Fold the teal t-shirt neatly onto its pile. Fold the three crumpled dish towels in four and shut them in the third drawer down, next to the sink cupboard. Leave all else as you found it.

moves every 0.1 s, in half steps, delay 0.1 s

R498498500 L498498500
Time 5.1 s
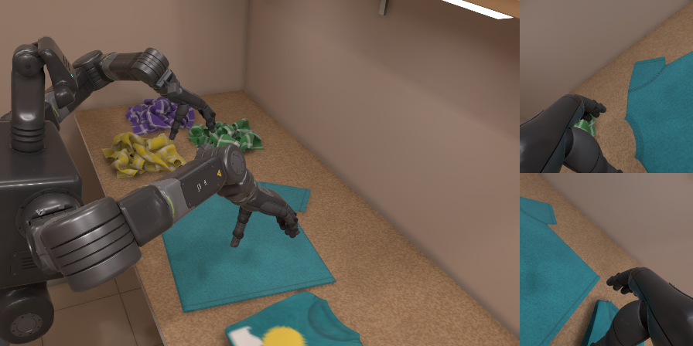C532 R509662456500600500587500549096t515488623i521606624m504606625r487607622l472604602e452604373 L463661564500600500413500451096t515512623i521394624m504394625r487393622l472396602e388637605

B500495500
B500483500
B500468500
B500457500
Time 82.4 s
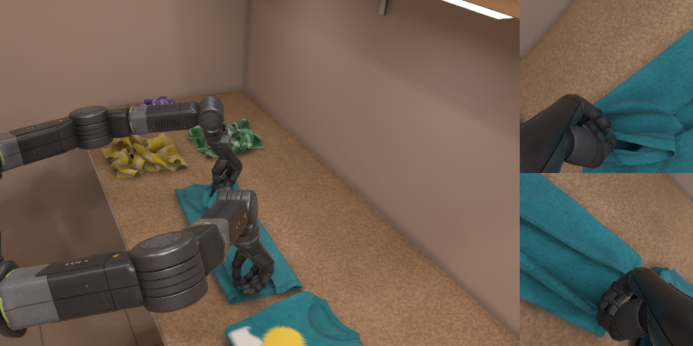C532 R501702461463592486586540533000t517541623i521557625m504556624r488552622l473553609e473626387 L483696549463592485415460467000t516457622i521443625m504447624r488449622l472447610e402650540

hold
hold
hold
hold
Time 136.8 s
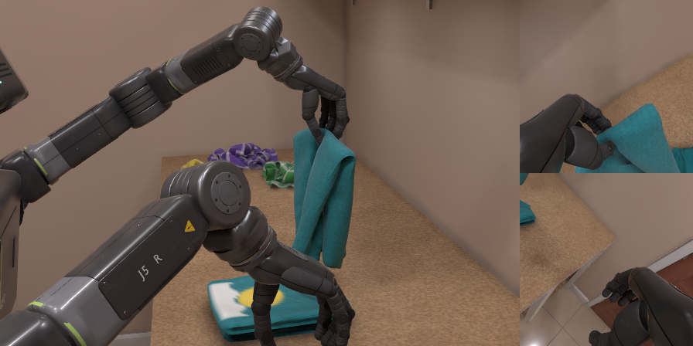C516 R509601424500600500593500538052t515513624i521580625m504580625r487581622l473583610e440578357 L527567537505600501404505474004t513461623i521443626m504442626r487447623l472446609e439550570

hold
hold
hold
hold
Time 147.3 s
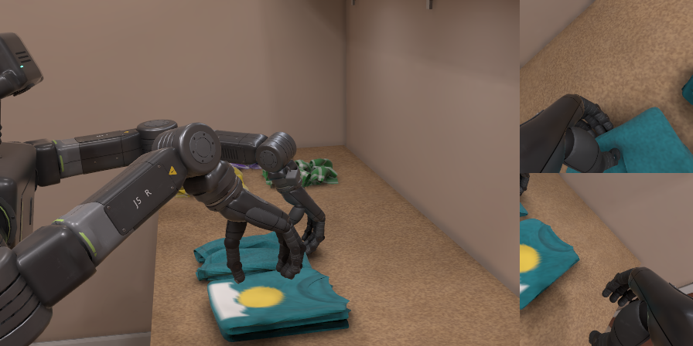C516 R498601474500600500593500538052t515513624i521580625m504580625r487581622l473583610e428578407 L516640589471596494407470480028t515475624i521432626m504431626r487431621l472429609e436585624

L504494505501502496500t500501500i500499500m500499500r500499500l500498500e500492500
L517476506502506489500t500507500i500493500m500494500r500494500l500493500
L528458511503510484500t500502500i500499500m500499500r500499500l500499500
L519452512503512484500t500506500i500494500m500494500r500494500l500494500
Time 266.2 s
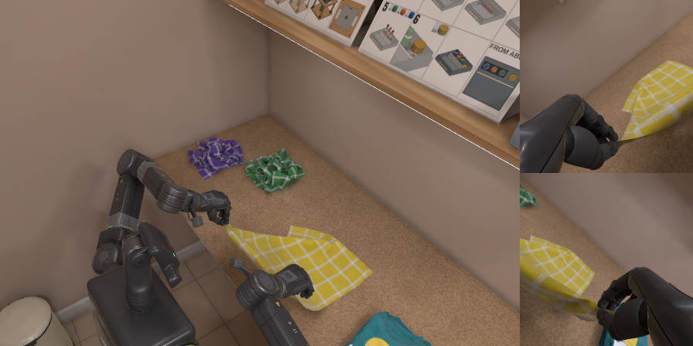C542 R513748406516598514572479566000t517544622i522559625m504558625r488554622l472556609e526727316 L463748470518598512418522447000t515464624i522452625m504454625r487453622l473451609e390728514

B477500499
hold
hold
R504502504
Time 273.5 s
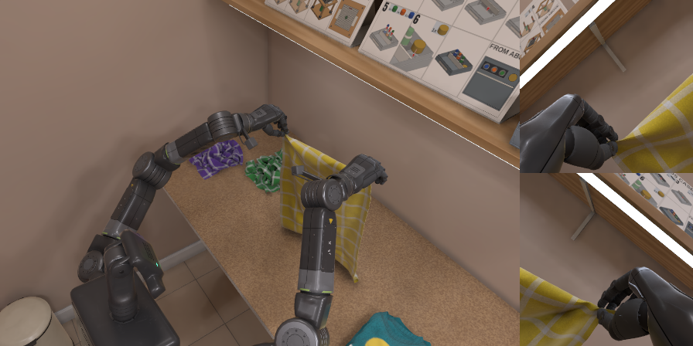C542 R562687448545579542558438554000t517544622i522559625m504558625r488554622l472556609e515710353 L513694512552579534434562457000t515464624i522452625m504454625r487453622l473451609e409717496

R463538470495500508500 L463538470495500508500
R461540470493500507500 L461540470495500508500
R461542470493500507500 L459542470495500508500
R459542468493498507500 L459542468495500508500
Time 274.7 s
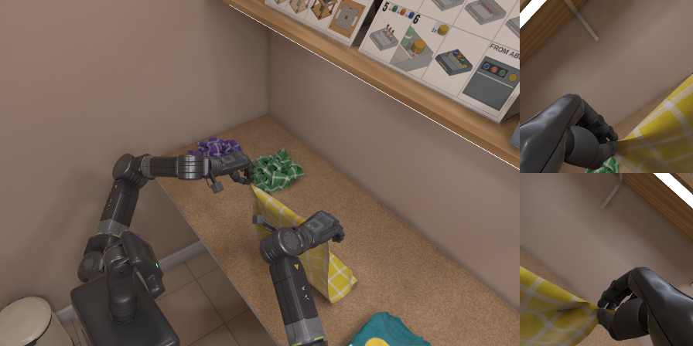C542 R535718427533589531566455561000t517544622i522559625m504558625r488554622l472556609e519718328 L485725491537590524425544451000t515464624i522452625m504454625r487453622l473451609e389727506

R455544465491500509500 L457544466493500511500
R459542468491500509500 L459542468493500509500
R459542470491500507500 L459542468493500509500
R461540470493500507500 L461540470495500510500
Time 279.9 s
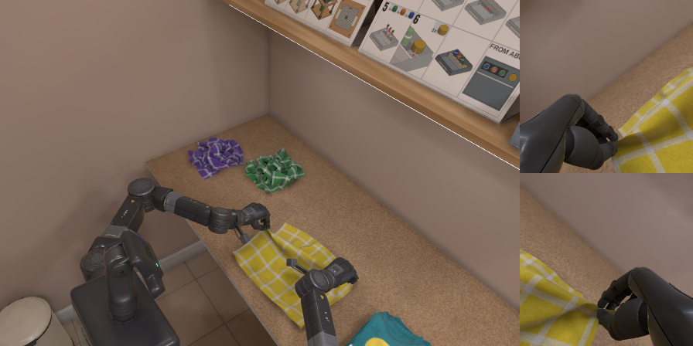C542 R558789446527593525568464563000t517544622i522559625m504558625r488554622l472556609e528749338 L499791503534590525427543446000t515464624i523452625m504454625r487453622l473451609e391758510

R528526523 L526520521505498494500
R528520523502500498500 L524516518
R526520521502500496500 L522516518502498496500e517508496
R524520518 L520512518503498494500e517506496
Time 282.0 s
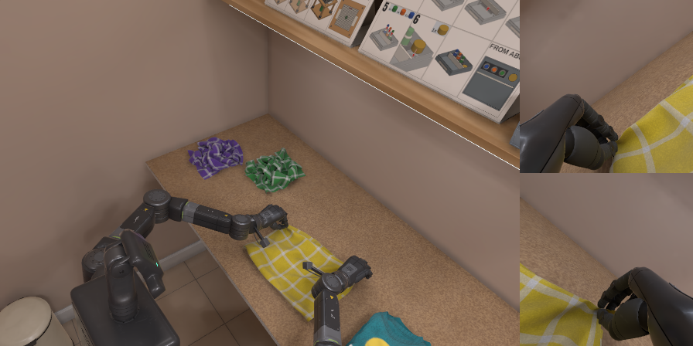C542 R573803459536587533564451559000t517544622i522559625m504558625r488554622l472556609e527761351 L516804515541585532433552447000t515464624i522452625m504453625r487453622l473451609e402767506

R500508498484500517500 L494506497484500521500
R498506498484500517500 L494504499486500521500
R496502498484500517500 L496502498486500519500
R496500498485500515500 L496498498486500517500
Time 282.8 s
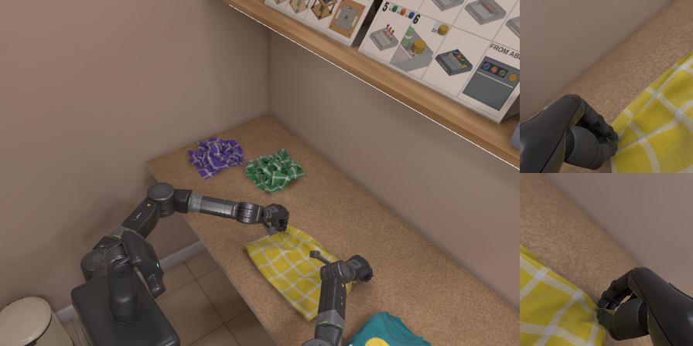C542 R572807458515598514572480566000t517544622i522559625m504558625r488554622l472556609e526753359 L513807514516598512423520440000t515463624i523452625m504454625r487453622l473451609e408759506

R496496498495500506500 L498498498495500506500
L498498498498500502500
hold
hold
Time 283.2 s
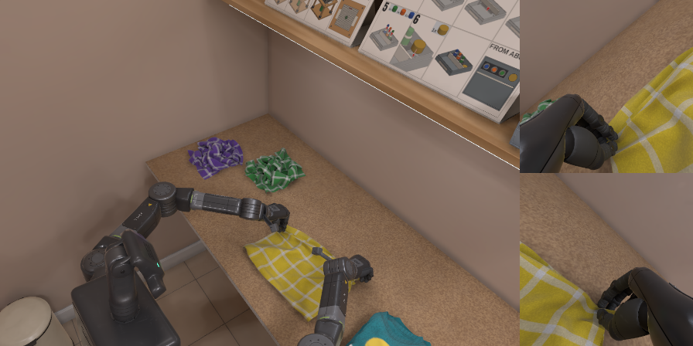C542 R572807458510599510573486567000t517544622i522559625m504558625r488554622l472556609e526752361 L513807513511599509422514439000t515463624i523452625m504454625r487453622l473451609e409758505

R500498500498500502500i499491497 L500498502500500502500
R502498500498500504500t499505498i499493498m500497499r500501500l500501500 L502498504498500504500t501487496i498505498m501500499r500497500l499497500
R502498502498500504500t499497501i499497499m500500499r500504500l500504500 L504498504496500504500t500496499i498496500m500493500r500492500l498490501
R502498500496500504500t498490502i500502500m500503500r500507500l500506500 L504498504496500504500t500497500i499495500m500493500r500493500l499492501
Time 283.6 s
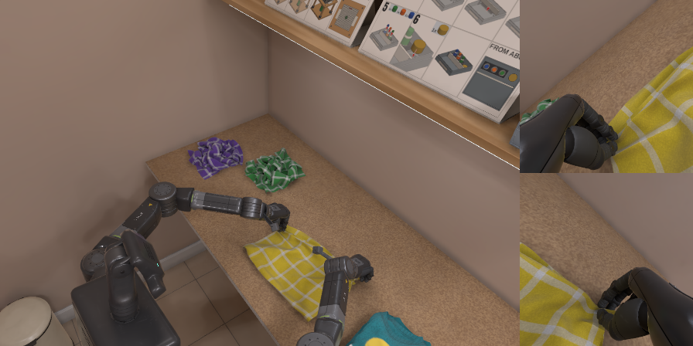C542 R572807458509599509573488567000t517544622i521559625m504558625r488554622l472556609e525752362 L513807514509599508422512439000t515463624i522452625m504453625r487452621l472451609e410758505

R502498500496500504500t498489502i500503500r500506500l500506500 L504498502498500504500t500503500i499490500m500488500r500492500l500492500
R502498500498500504500t499491502r500504500l500505500 L504498502498500504500t501499500i500489501m500495500r500497500l501498499
R502498500498500504500t500494501i500504500m500503500r500504500l500504500 L504498502498500504500t501505500i500488498m500493500r500493500l501495499
R502496500496500504500l500503500 L502496504498500504500t500502500i500496499m500499500r500497500l501497500
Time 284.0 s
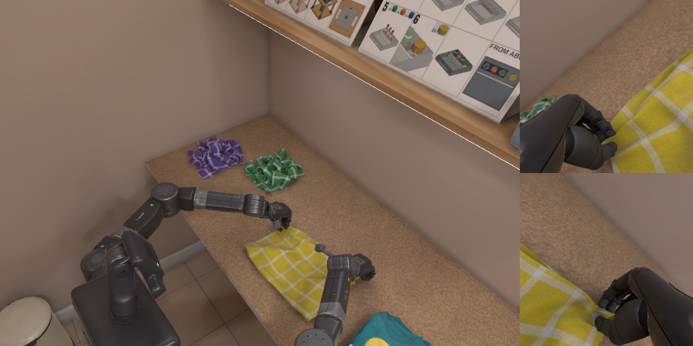C542 R573807458506600506573492568013t515533624i521561625m504561625r488561621l472563609e525752364 L514807515506600505421508439006t515464624i521444626m504442625r487443621l472441610e412757504

R502496502t500496500i500504500m500504500r500504500l500504500 L504496504498500504500t500508500i500495500m500494501r500493500l500492500
R500496502498500504500t500498500i500502500m500502500r500502500l500502500 L504498504498500504500t500505500i500499501m500497501r500497500l500496500
R502498500496500504500t500496500i500504500m500504500r500504500l500504500 L504498502498500504500t500508500i500493500m500492500r500492500l500492500
R504498500496500504500t500498500i500502500m500502500r500502500 L504496502496500504500t500502500i500498500m500498500r500498500l500498500
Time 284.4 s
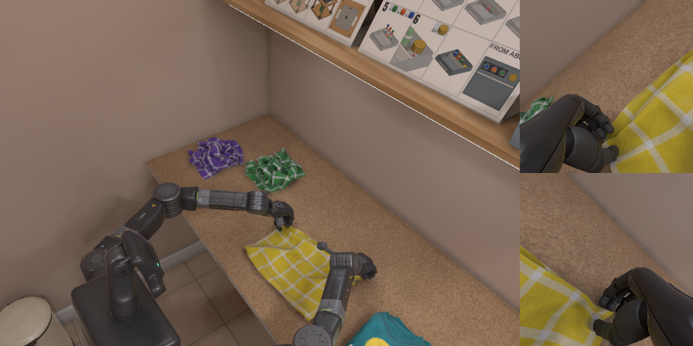C542 R573807459503600503573496568021t515529625i521565625m504565625r488565622l472567609e524752367 L515807516503600503421504439018t515470624i521436625m504437626r487437621l472434609e414757503

R502496502498500504500t500495500i500504500m500504500r500504500l500505500 L504496502496500504500t500505500i500494500m500494500r500494500l500494500
R500496500498500504500m500503500 L502498502498500504500t500506500i500494500m500493500r500493500l500493500
L500498502
Rt500499500 Li500497500
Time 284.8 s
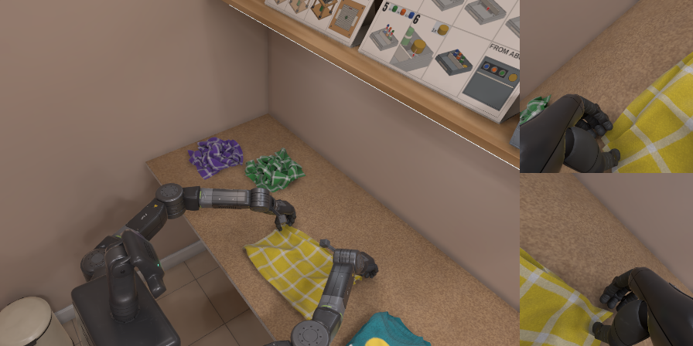C542 R574807459500600501573500568029t515524624i521569625m504569625r487570622l472572609e523752370 L516807516500600500421500439031t515476624i521430625m504430626r487429621l472427610e417757502

hold
hold
R502480498t500497500i500503500m500503500r500503500l500502500 L500482502t500502500i500498500m500499500r500499500l500499500
R506462499 L499466506t500503500m500498500r500498500l500498500e504480496
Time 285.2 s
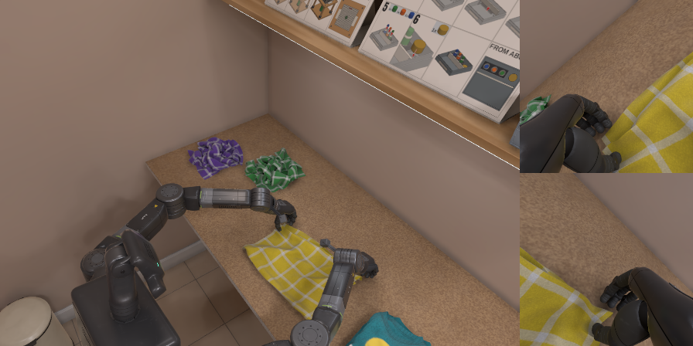C542 R574807459500600500573500568031t515524624i521570625m504570625r487570622l472573609e523752370 L516807517500600500421500439037t515479624i521427625m504427625r487426621l472424610e417757502

R502448496502496498500t500495500i500505500m500505500r500505500l501505500 L497454506500502498500i500498500
R497446490502492496500t500498500i500502500m500502500r500502500l501503500 L492450503502506496500t500502500i500498500m500498500r500498500l500498500
R490442481502488496500t500497500i500503500m500503500r500503500l500504500 L484448502502512496500
R482440476505486494500l500502500 L478444502505514494500t500502500i500498500m500498500r500498500l500498500
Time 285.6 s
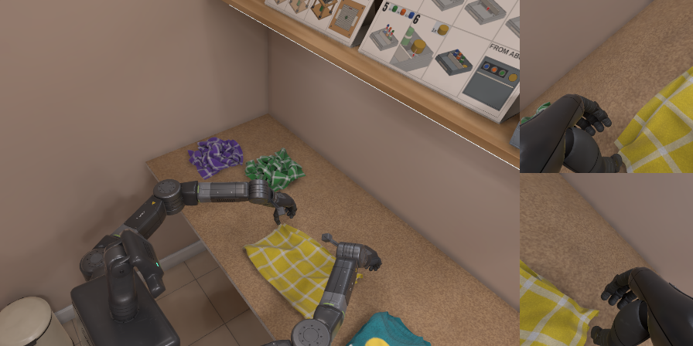C542 R575796458501600502571498571040t515519624i521574625m504574625r487575622l473577609e523748369 L515797518501600501419502441042t515482624i521424625m504424626r487424621l472422610e416752502

R475444471507486495500t500497500i500503500m500503500r500503500l500502500e515474449 L472448499505514492500
R471450469504488496500e509474447 L466454497503514494500
R469458469504490498500l500501500 L466460499502512496500i500499500
R468466473504490498500 L470466499502510496500
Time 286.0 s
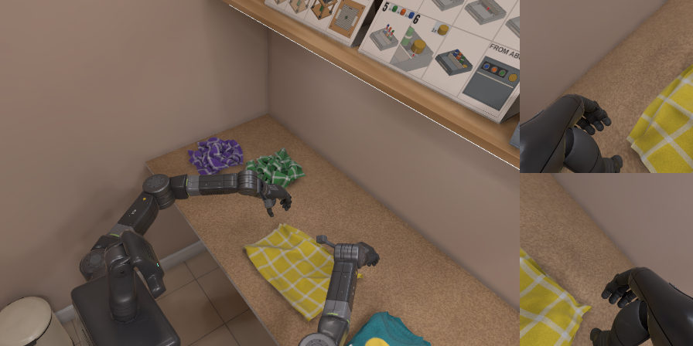C542 R570785452505600506563492577045t514517624i521577625m504577625r487578622l473579609e526743357 L509787518506600504414507450045t515483624i521423625m504423626r487422621l472420610e407750506

R482482482 L482482496
R495492493
hold
hold
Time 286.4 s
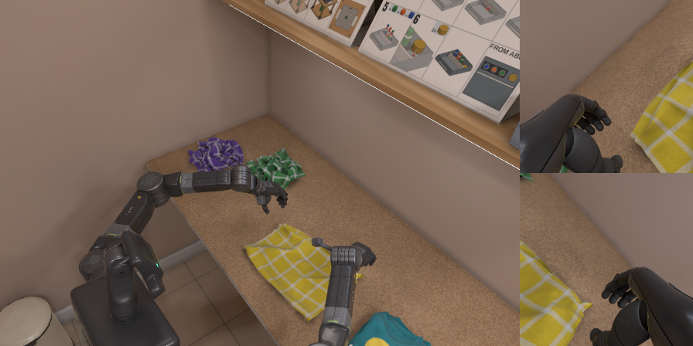C542 R567781449506600507560491579046t514516624i521577625m504578625r487578622l473580609e527741351 L506784518508600504412509453046t515483624i521422625m504423626r487422621l472420610e403748508

hold
L496496498
R481498488500502500500t501499500i500501500m500501500r500501500l500501500 L485498487500498500500t500501500i500499500m500499500r500499500l500499500e488494503
R453502469500510500500 L469502463500494500500e477494506
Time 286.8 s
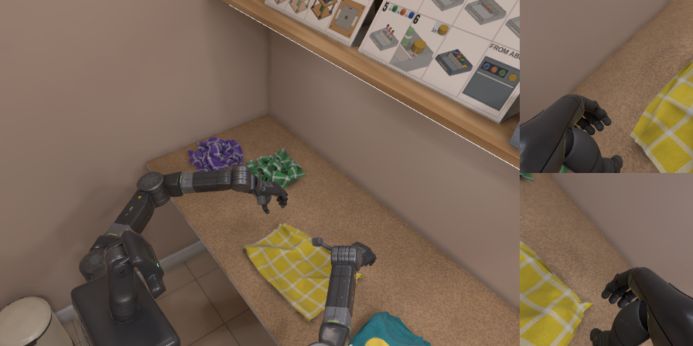C542 R566781449505600507561491579046t515516624i521577625m504578625r487578622l473580609e526741351 L506784518507600504412508453046t515483624i521422625m504423626r487422621l472420610e402748508

R434506457500514500500t500498500i500501500m500501500r500502500l500502500 L457506446500492500500t500502500i500499500m500498500r500498500l500498500e471498507
R428510455500514500500i500501500m500501500r500501500 L453508441500492500500
R432518457500514500500t500498500i500502500m500501500r500501500 L455514445500492500500t501502500i500499500
R437524462500516500500m500501500r500501500 L461520450500490500500
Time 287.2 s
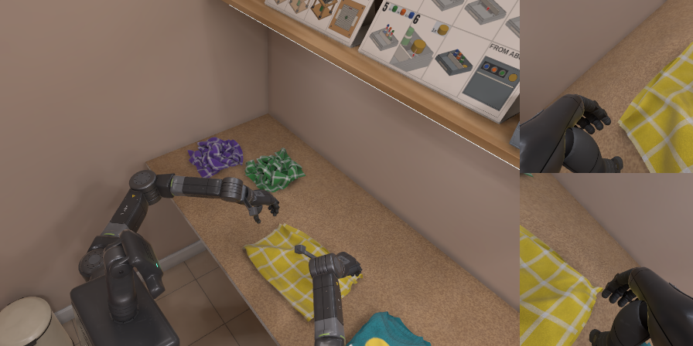C542 R553783441506600507568490573049t515515624i521579625m504579625r487580622l472582610e527739341 L497786507508600505415509448049t514485624i521421625m504421626r487420621l472418610e396748509

R441526464498514502500m500501500l500501500 L464524452500492502500i500499500m500499500r500499500l500499500
R443528466498512502500r500501500e500502482 L466524453500494502500t500501500i500499500
R445534467e500504484 L466528455e488508503
R447542469500504500500 L468538457e488510503
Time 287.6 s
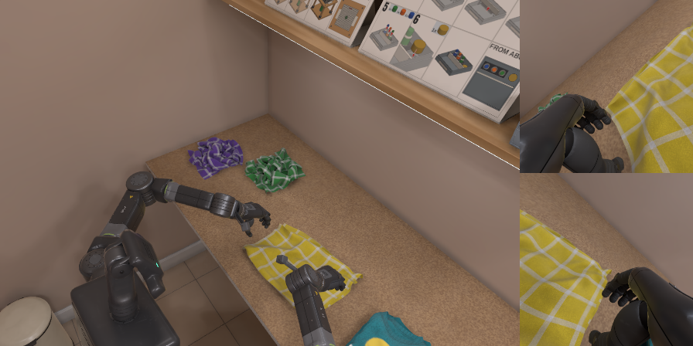C542 R540790433507600506575491566051t515514624i521580625m504580625r487581622l472583610e527740335 L490791497507600505418509443051t515486624i521420625m504420626r487420621l472417610e392750510

R451552471 L472544461
R454562473 L476556461
R466552483 L483546472
R483534490 L489532485
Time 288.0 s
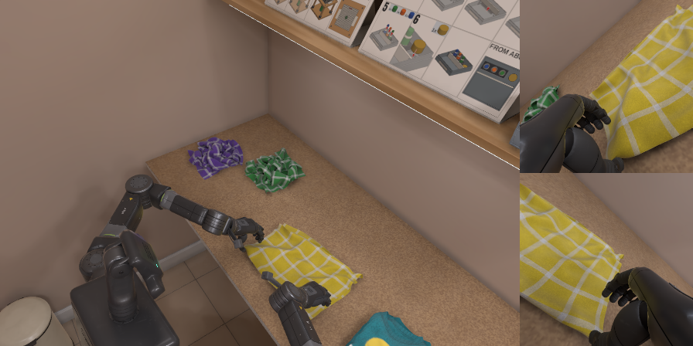C542 R530802427507600506576490565051t515514624i521580625m504580625r487581622l472583610e527745331 L484802488507600505418509443052t515487624i521420625m504420626r487419621l472417610e390754511

R496518498 L496518496
R498514500 L498514500
R498514500 L500512500
R498514498 L500514500
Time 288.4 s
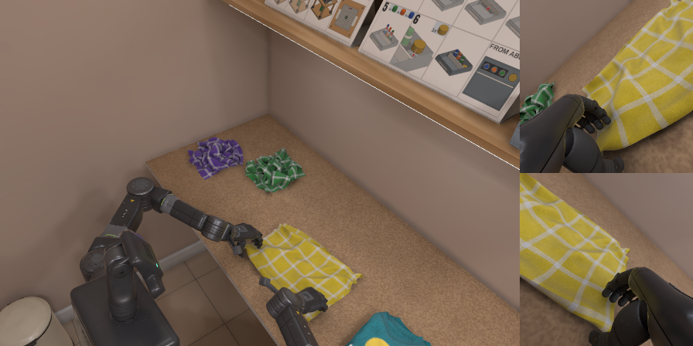C542 R529807427507600506576491565051t515514624i521580625m504580625r487581622l472583610e527748331 L483807488507600505418509443052t515487624i521420625m504420626r487419621l472417610e390757510

R498510498 L498510498
R500506498
R500506500t500499500 L498506500
hold
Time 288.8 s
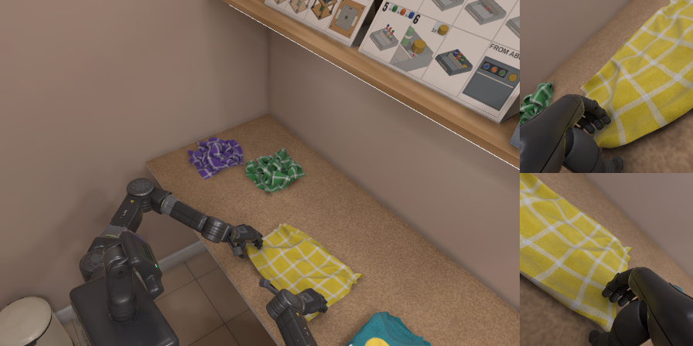C542 R529808427507600506576491565051t515514624i521580625m504580625r487581622l472583610e527749331 L483808487507600505418509443051t515486624i521420625m504420626r487419621l472417610e390758510

L498506500500498500500
hold
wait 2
Rt500502500i500499500r500497500l500497500 Lt500498500i500501500m500501499r500505500l500504500
R498504498t501507500i500496500m500498500 Lt500493500i500504500m500502500r500506500l500506500
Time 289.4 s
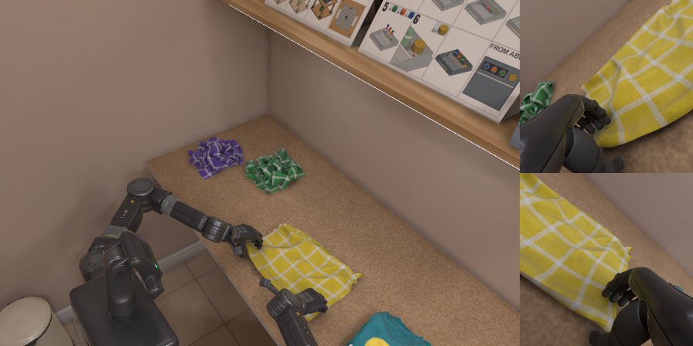C542 R529808427506600506576491565051t515513624i521580625m504580625r487581622l472583610e527749332 L483808488507600505419508443051t515486624i521420625m504420626r487419621l472417610e390758510

Rt501514499i500493500m500496500 Lt501486498i500507499m500504499
Rt502518497i500491499m500495499 Lt501482497i500509499m500505499l500503500
Rt501500500i500501500m500499500 L500504500i500507499m500505499r500503500l500503500
Rt500492501 Lt500509502i500496501m500499501r500497500l500497500
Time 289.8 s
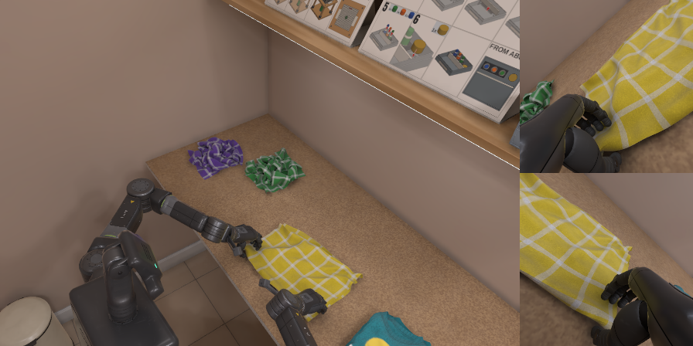C542 R528808426506600506575491565041t515520624i521575625m504577625r487578622l472580609e527749332 L483808487507600505418508443041t515480623i521425625m504423625r487425621l472423610e390758510

R498500498t499487502 Lt499516503i500493501
Rt499487502m500501500 Lt499517503i500493501
Rt499497501i500499500m500499500r500494500l500496500 Lt499511502i500501500m500502500r500501500l500502500
R496504496t500505500i500496500m500498500l500493500 L494504497t499509501
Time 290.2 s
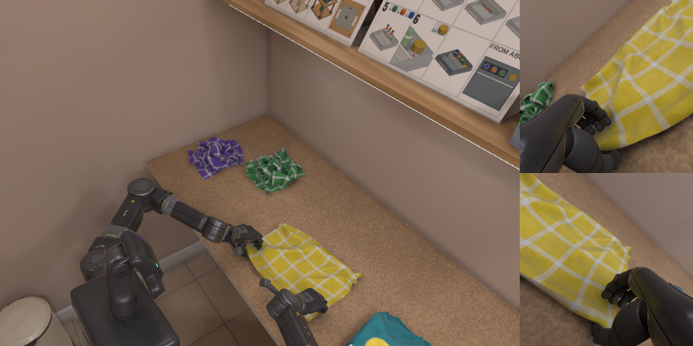C542 R529808427507600506576491565041t516521624i521577625m504577625r487578622l472580609e527749332 L484808488507600505419509443041t515478624i521422625m504423625r487423621l472421610e390758510

R496504496t500510498i500494499m500497499r500495500 Lt500501501i500505500m500505500r500505500l500503500
R496504496t501515497i500492499m500496499 L494506495t499500500i500501500m501500500r500506500l500505500
Rt501515497i499493499m500496500r501500500l500501500 Lt500493499i500503500m500501500l500505500
Rt501510498i499494500m500496500r500497500l500497500 Lt501487497i500507499m500503499r500504500l500505500
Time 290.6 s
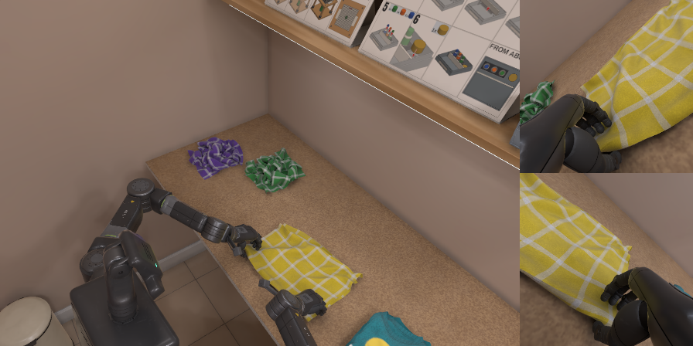C542 R528808426507600506576491565032t516526623i521572625m504574625r487572622l472573609e527749331 L483808487507600505419509443037t515478624i521425625m504427625r487426621l472424610e390758510

Rt499487503i500504501m500499501r500501500l500501500 Lt502485497i500508499m500505499
Rt498485503 Lt501488498r500502500
Rr500502500 Lt500498500m500503500r500503500l500503500
Rt499489501 Lt499503501r500504500l500504500
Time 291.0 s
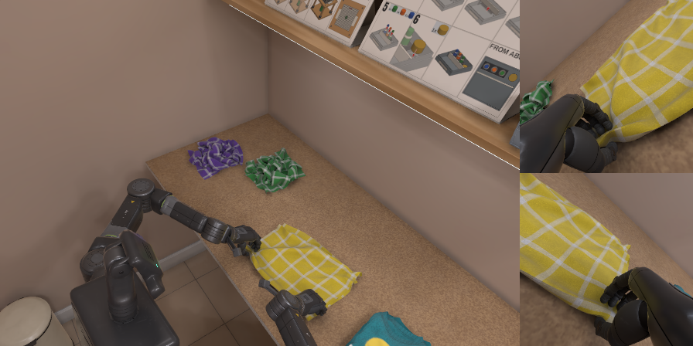C542 R529808426507600506576491565026t516530623i521570625m504571625r488572622l472574610e527750331 L483809487507600505419509443018t516464622i521432625m504431624r487431621l472430610e390758510

Rt499497501i500499500r500495500l500495500 Lr500502500l500503500
R496502496t500505499i500496499m500498499r500494500l500494500 L496498498t499506501i500501500r500499500l500499500
Rt501512498i500493499m500496499 Lt499509502i500499500m500499500r500497500l500496500
Rt501514497i500493499m500496499 Lt499510503i500499501m500499501r500497500
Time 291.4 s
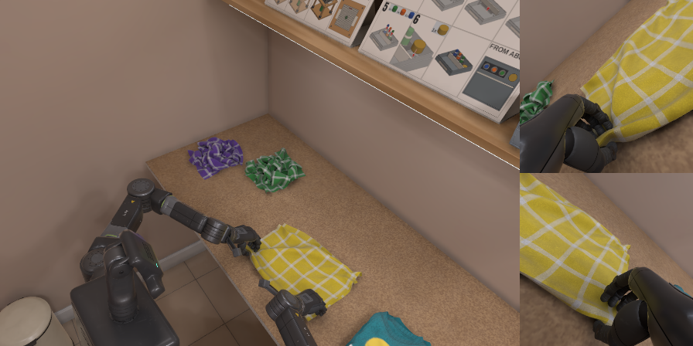C542 R528808426507600506576491565028t515528623i521570625m504571625r488568622l472570610e527749331 L483809487507600505419509443018t516466622i521432625m504432625r487434621l472433610e390758510

Ri500495499m500496499r500499500l500499500 Lt500509502
Rt500503500m500497500r500497500l500497500 Lt500509502
Rt499498501i500499500 Lt500510502
Rt500501500i500498500m500498500r500497500l500497500 Lt500502501i500502500m500501500r500505500l500505500
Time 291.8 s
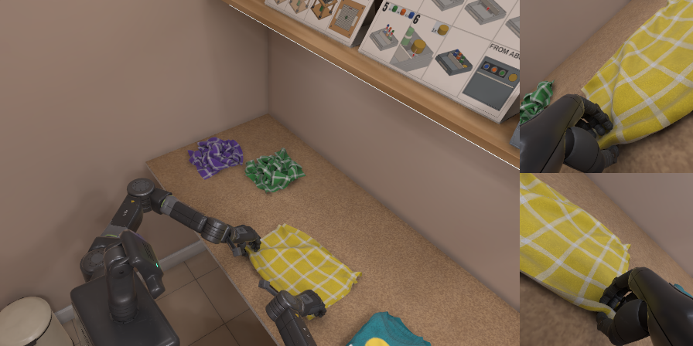C542 R528809426507600506576491565011t516539621i521564624m504567624r488565622l472567610e527750331 L483808487507600505419509443024t515470624i521431626m504431626r487431621l472429610e390758510

Rt500501500m500498500r500498500 L496504498t500495499i500505499m500502499r500506500l500506500
R496498498t500500501i500499500r500498500l501498500 Lt501490497i500507498m500504499
Rt500498501i500501500 Lt501489497i500507498r500503500l500503499
Rt499497501i500501501r500498500l500498500 Lt501493498i500504499
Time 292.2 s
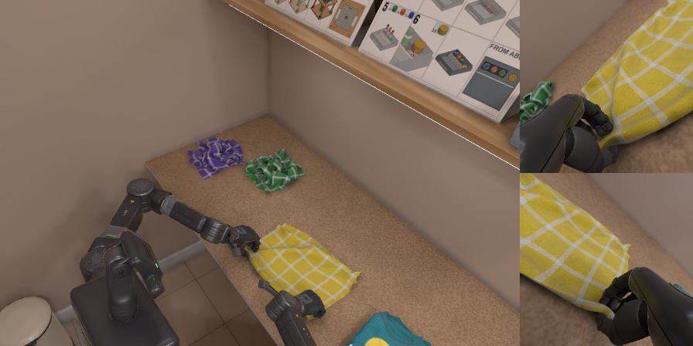C542 R528809426507600506575491565012t516537622i521563624m504565624r488562622l472564610e527750331 L482808487507600505418508443019t515468623i521435625m504433625r487437621l472434610e390758510

Rt499496501 Lt500499500i500502500l500501500
Rt500498500 Lt500499500m500501500r500501500l500501500
Rt500503499i500497499m500498500 L496498498t500493498i499505499m500503499
Rt501509497i500494498m500497499 Lt500491497i499506498m500503499r500502500l500502500
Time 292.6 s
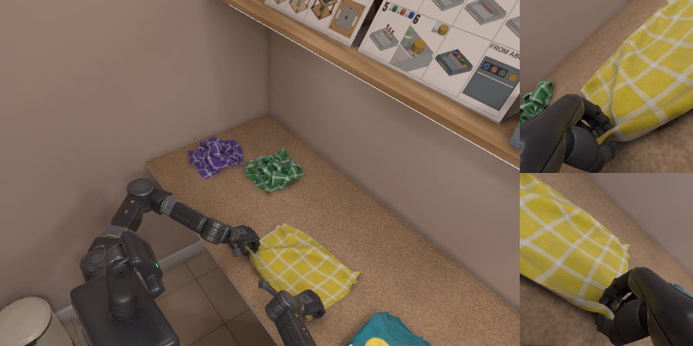C542 R528808426507600506576491565013t516536623i521564625m504565624r488560622l472562610e527750331 L482809487507600505419509443011t516462622i521438624m504436624r487439621l472437609e390758510

R498500498t501511497i500494498m500496499 Lm500503499
R496498498i500495499 L496498498i500505499
R496498498r500499500l500499500 Lt500496499m500502500r500501500l500501500
R496500498t500506498i500495499m500497500r500498500l500498500 L496498498i500505499
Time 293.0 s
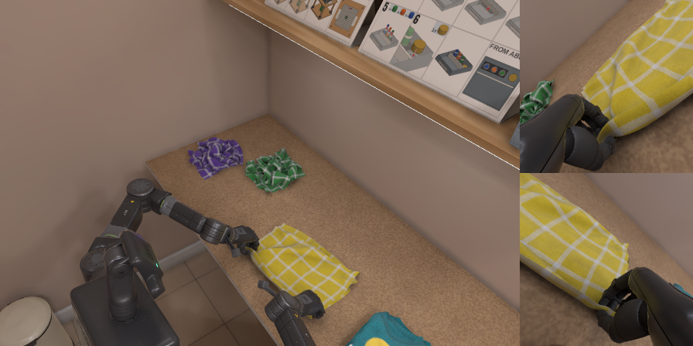C542 R528808426507600506576491565003t517543621i521560624m504562624r488560622l472562610e527750331 L482809487507600505419509443002t516457620i521440624m504439624r487440621l472438609e390758510

Re500492502 Lt500495499r500501500l500501500
R496500498t500506498m500497500 L496500498i500506499m500502500r500502500l500502500
R496500498t500507498i499495499m500496499r500499500l500499500
Rr500499500 Lt500494498i500507498m500502500r500502500l500502500
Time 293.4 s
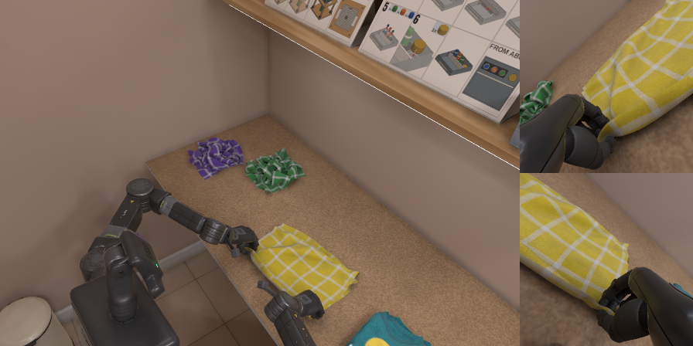C542 R527808426507600506576490565002t517543621i521559624m504561625r488558622l472560610e527748331 L482808487507600505419509443001t516456621i521440625m504440624r487442621l472440609e389758510

Ri500494498r500498500l500498500 Li500507498m500502500
Rt500508497m500496499 Lt500493498r500501500l500501500
Li499508498m500502500r500501500l500501500
Lm500502499r500502500l500501500
Rm500496499 Lt501492497i500509497m500503499l500502500
Li500509497
Ri499494499
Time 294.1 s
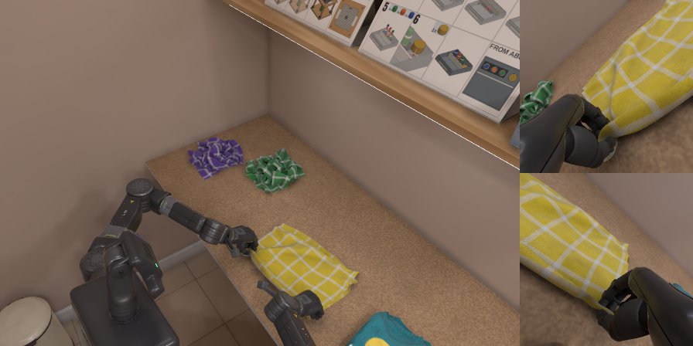C542 R527808426507600506575490565001t517543622i521558624m504560625r488556622l472558610e527748331 L482808486507600505419509443000t516456622i521441625m504442624r487445621l472443609e389758510

Rr500499500
Rt500509497l501499500 Lr500501500
R500498498i500494498m500495499 L500498500
R508482503500498500500t500510496r500499500l500499500 L504480504500502498500
R515462510502496496500i500493498l500499500 L509458509502504496500e498478502
R521448516505496494500t500510496m501496498r500499500l500499500 L513444513505504494500e498472502
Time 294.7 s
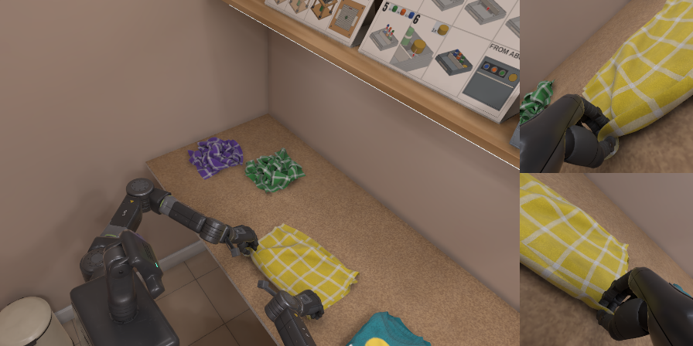C542 R528807426507600506575491565000t517543622i521558625m504559625r488555622l473557610e527748331 L482807487508600505418509443000t516456622i521441625m504443624r487446621l472444609e389758511

R523444516505496494500 L515442515505504494500e500474500
R524440518504496496500r500499500l500499500 L518440518503504494500
R526436521504498496500 L522436520503502494500
R530432521505500494500 L526434523505500494500
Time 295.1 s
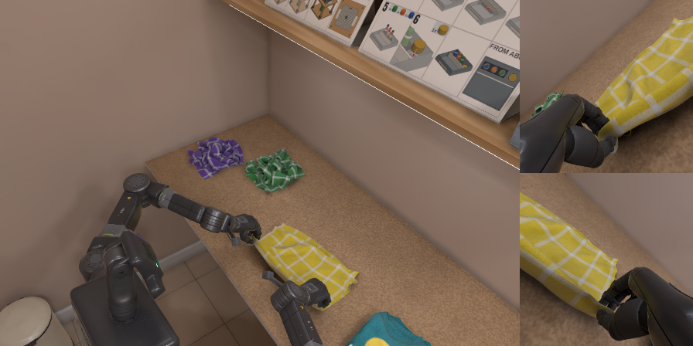C542 R533795430510599510573486567000t517543622i521558625m504558624r488554622l473556610e527743330 L486795491512599508417514446000t516456622i521441625m504443624r487446621l472444609e389752511

R534428523505500494500 L532428527505500494500
R536424526505500494500e496468518 L535422530505500494500m500502499
R537420528505500494500e496466520 L537422530505500494500e521468494
R539418530507500493500e496470524 L539420532505500492500e523468492
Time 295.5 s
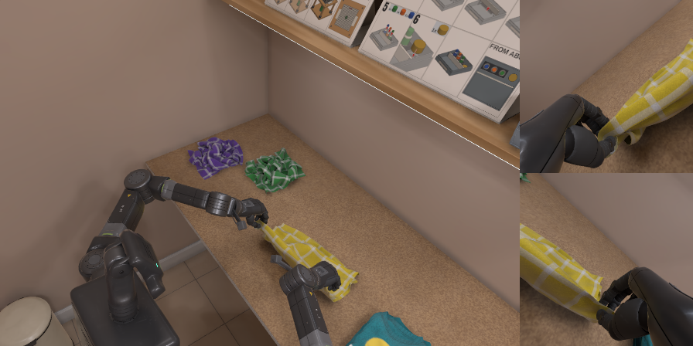C542 R541781435514598513572481567000t517543622i521558625m504558624r488554622l472556610e526738333 L493780496515598510417519447000t517456622i521441625m504443624r487446621l472444609e392747510

R539420530507500495500e495474526 L539422532505500492500e525468490
R543418530505500494500e495474530 L541420534505500492500
R541422530505500492500e495476534 L541424532505500492500
R539426532507500493500e493478535 L539428532505500492500
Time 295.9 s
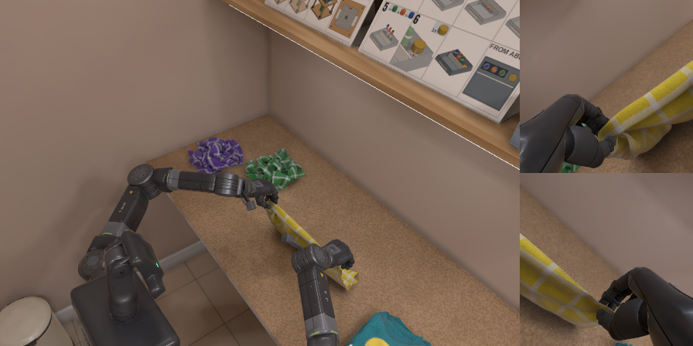C542 R549765441517597516571477566000t517543622i521558625m504558624r488554622l472556610e525731339 L501765503520597513418524447000t517456622i521441625m504444624r487446621l472444609e398739508

R539430530507500495500e492478537 L537430532505500492500
R537438528505502494500 L535438530503500494500
R534442525505502494500i499492497 L534442525503500494500
R530446523505500494500 L532446525505498494500
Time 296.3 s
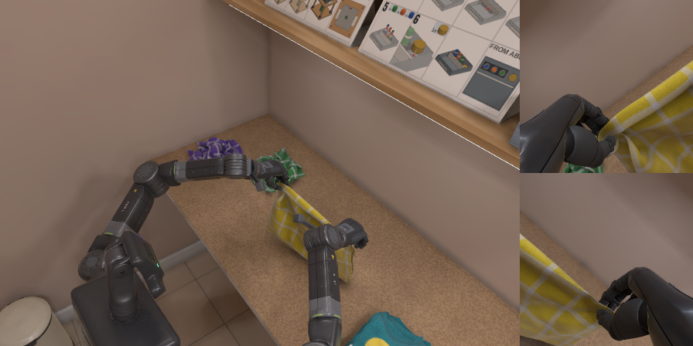C542 R560749449521596520570471565000t517543622i521558625m504558624r488554622l472556610e523727347 L511749511524596515419529448000t517456622i521441625m504444624r487446621l472444609e405734504

R530450523505500494500 L528450523505498494500
R528456521504500496500 L526456521505500494500
R524460518504500496500 L524460518
R513474509t500510496 L513474511
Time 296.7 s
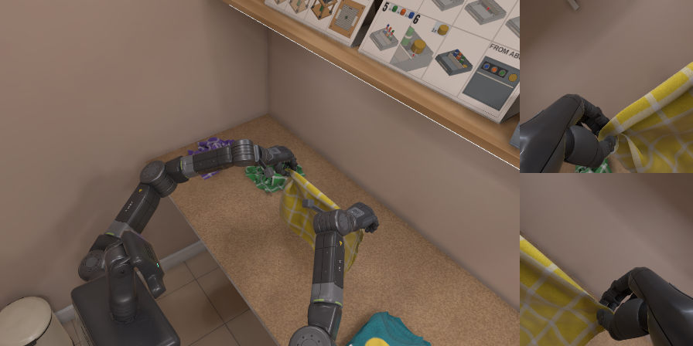C542 R567738455524594522569467564000t517543622i521558625m504558624r488554622l472556610e522724354 L519738516528594518421533449000t517456622i521441625m504444624r487446621l472444609e412730501

hold
R498496498
hold
hold
